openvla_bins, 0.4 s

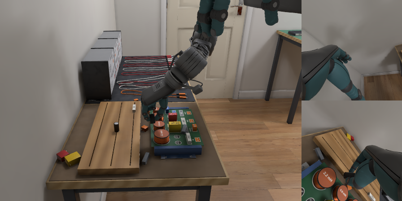R 5 56 816, -8 76 65, -97 8 -21, 5, tips 15 32 124, 16 60 125, 7 45 63, -10 43 55. L 119 -107 326, 1 89 45, 90 -21 38, 96, tips 15 12 123, 21 -106 124, 4 -106 125, -13 -107 122. Base. Camera 514, -1 -89 -45

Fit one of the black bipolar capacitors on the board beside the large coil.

164 136 106 186 121 138 0 128 128 128 128 128 128 128 128 128 128 128 128 128 128 128 128 128 128 255 128 128 128 128 128 128 128 128 128 128 128 128 128 128 128
